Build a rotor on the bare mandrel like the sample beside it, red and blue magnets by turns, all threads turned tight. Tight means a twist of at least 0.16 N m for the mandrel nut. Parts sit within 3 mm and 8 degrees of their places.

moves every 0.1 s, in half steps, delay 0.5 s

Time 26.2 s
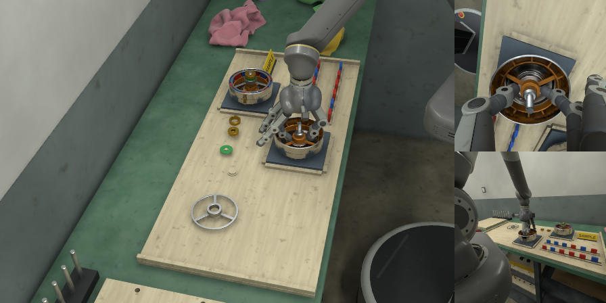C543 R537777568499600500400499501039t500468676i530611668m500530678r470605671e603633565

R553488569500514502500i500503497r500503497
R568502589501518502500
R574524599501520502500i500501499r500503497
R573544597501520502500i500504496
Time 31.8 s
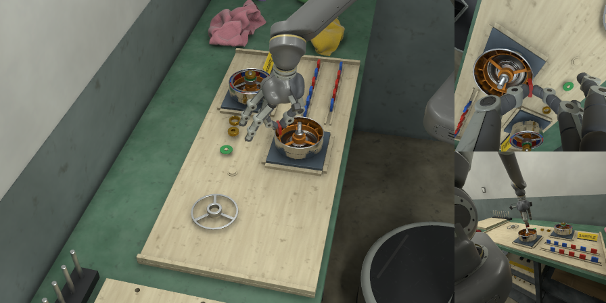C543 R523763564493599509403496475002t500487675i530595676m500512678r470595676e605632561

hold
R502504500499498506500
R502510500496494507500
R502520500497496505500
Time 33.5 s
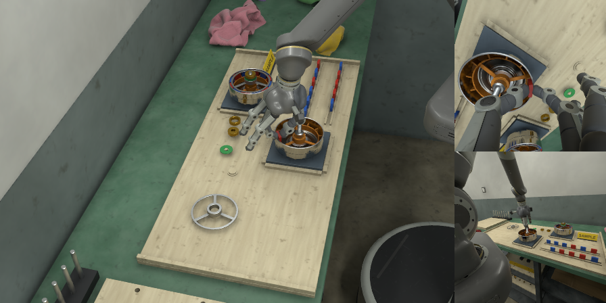C543 R523771563488599507405490472002t500487675i530595676m500512678r470595676e603633562

Rt500491500i500515492m500508500r500515492
Ri500517491r500517491
R500500500t500492501i500519488m500505500r500520487
Rt500493501i500516489r500515489
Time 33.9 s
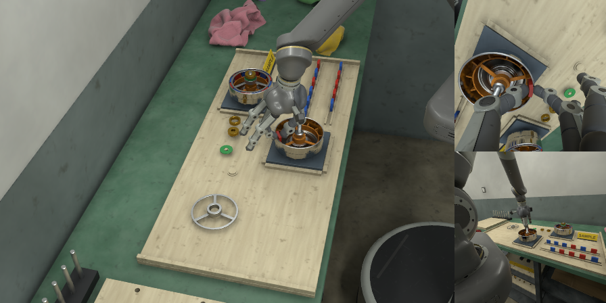C543 R523771563488599507404490472007t500485675i530595676m500515678r470595676e603633562

R504498501t500494501i500513490r500512490
R504484501t500494501r500508494
R505466503i500503497r500505496
R508448510t500498500i500503497
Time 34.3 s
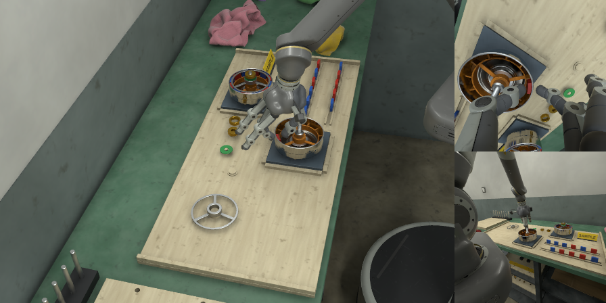C543 R523771563488599507405490472020t500479675i530609669m500522678r470609669e603633562

R517442521500506500500t500502500i500504496
R538460547499514498500r500502498
R558484572497520497500i500505496
R572496590495526497500i500503497
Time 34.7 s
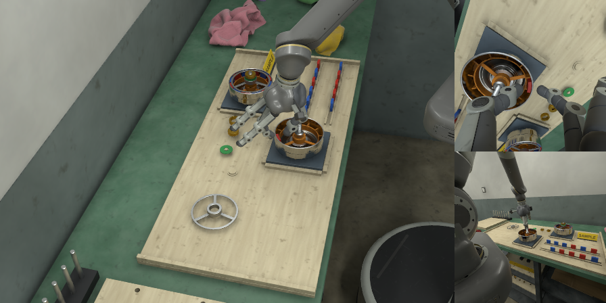C543 R523768563488599507404491472026t500474676i530622660m500523678r470624658e603633562

R580500599495530497500t500501500
R582502599495530497500
R582508599495530497500
R584530601495530497500
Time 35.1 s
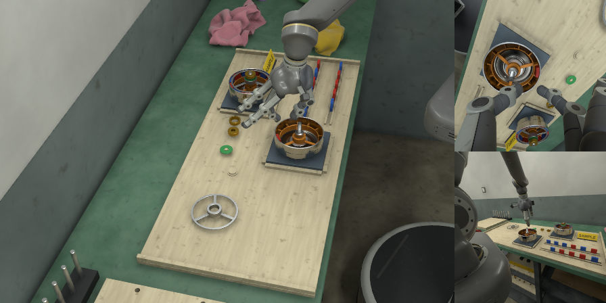C543 R529758571489599507403491479025t500474676i530622660m500523678r470623659e612627564

R581554597495528497500
R570568584497524497500
R556570566497520497500
R533554539498512500500
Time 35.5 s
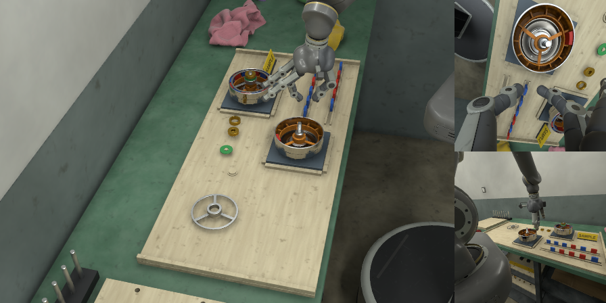C543 R547759592492600505400492501025t500475676i530624657m500523678r470623659e622623570

R514532518
R505512505502502500500
hold
R498500500
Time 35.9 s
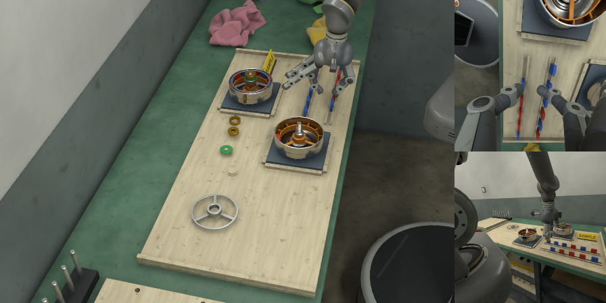C543 R563769610494600502402494520024t500475676i530624657m500523678r470623659e622624579

hold
R500500500
hold
R500508498t500505500m500495500r500502498
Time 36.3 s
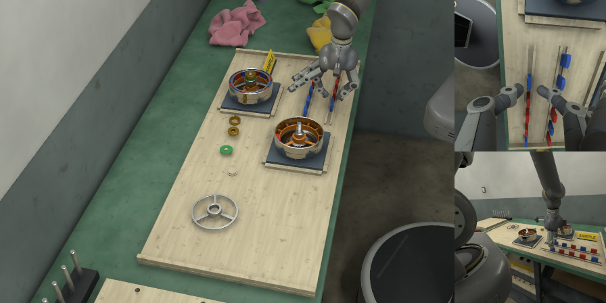C543 R568777615494600501404494526024t500475676i530624657m500523678r470623659e618626584

R499520498
R499526498t500505500m500495500
R500522498t500505500m500494500
R500514498t500505500m500495500
Rt500505500m500494500
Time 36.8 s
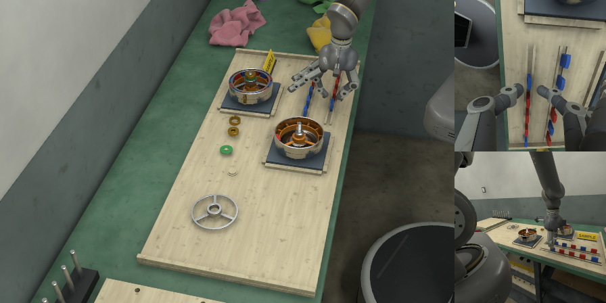C543 R567777615494600502404494526024t500475676i530624657m500523678r470623659e618627584

Rt500505500m500494500
Rt500501499m500498499
R502500500t500509496i500497503m500486493r500501499
Rt500517491i500493506m500473485r500497502
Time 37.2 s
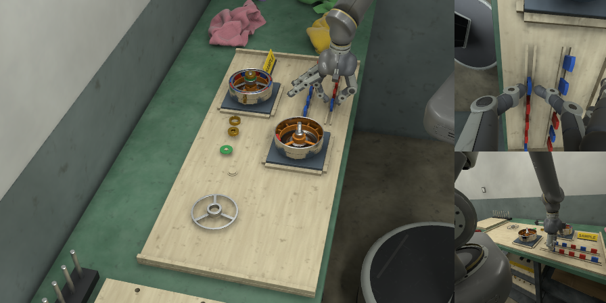C543 R567782615494600502404494526013t500481676i530624657m500517678r470622659e615629585

R500492500t500524488i500493506m500465479r500493505
R500478500i500492506m500466480r500492506
R495456495t500522489i500492506r500495504
R485432484i500492506r500498501
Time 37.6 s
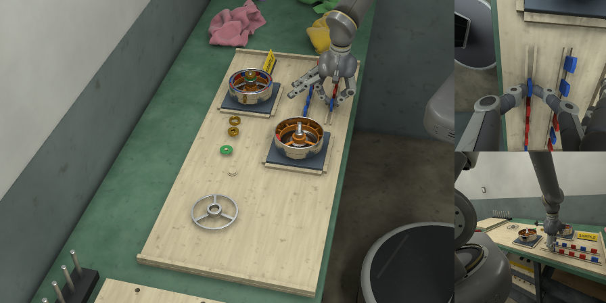C543 R567783615494600502404494526006t500484676i530624657m500513679r470622659e614629586

R467424467502502499500i500492505
R445430447505502497500i500492505
R427452430505500497500i500492505r500502498
R419476422505500497500i500492505
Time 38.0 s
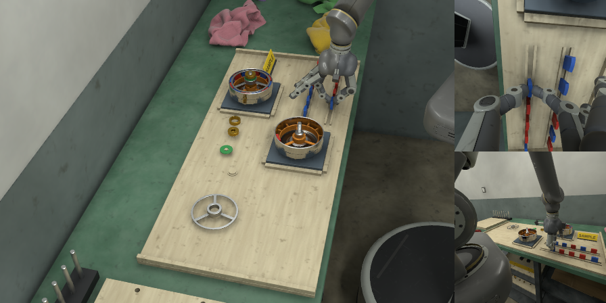C543 R567780615494600502404494526002t500486675i530617663m500512677r470611668e616628585

R418494417505500497500
R414500415504500499500e451522459
R416500415504500499500
R418500417504500499500
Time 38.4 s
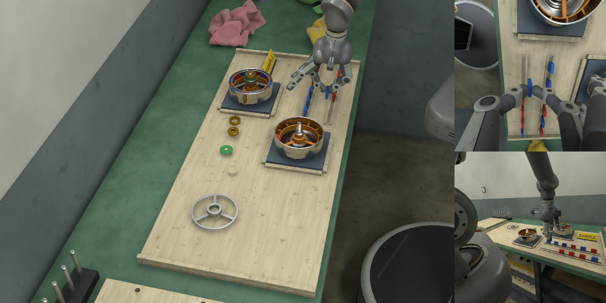C543 R560765608495600504404494527002t500486675i530607670m500512677r470604673e623623576

R425500428504500501500
R440502442504500501500
R462504462
R482510483
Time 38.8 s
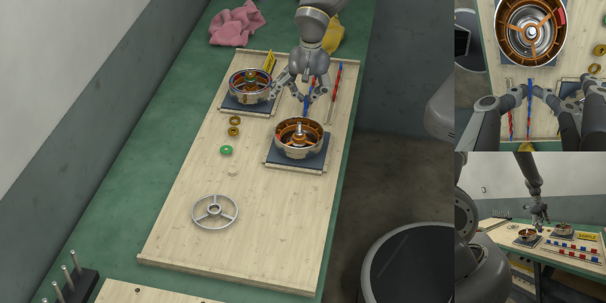C543 R541762590497600508404495526002t500486675i530600675m500512677r470602674e615626568

R495510497
hold
R500500500
hold
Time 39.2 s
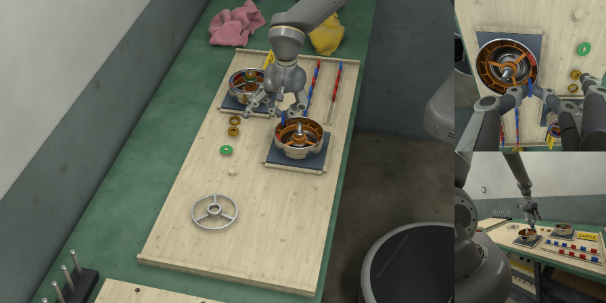C543 R525762574498599511404495527002t500486675i530599675m500512677r470602674e604632560

hold
hold
R502504500501498502500
R502510500503496503500
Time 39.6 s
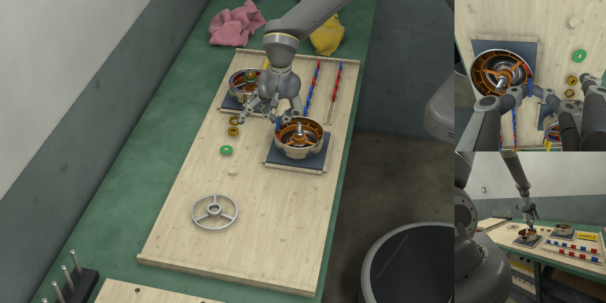C543 R523764572497599511404495527002t500486675i530599675m500512677r470602674e602634559

R502522500
R500530500
R499524498
R499512496
R499506496
